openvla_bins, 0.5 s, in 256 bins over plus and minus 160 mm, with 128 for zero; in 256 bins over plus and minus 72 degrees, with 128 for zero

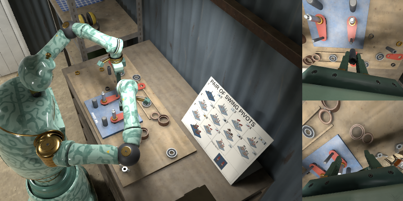R -102 84 1386, 0 65 76, 15 75 -65, 70. L -175 -124 1507, 0 66 75, -32 -72 62, 20. Base. Camera 1233, -1 -66 -75

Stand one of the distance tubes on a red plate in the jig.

219 194 112 128 128 128 162 153 180 76 128 128 128 0 128 128 128
